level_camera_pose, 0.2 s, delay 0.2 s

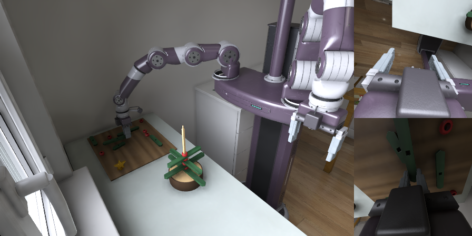R -316 699 1002, -1 100 0, -50 0 87, 21. L 342 408 486, 0 100 0, -58 0 82, 94. Base. Camera 1529, -3 52 85, 100 6 0
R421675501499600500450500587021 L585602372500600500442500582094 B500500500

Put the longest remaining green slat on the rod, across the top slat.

R439659493499600499430500571012 L586602371500600500442500582094
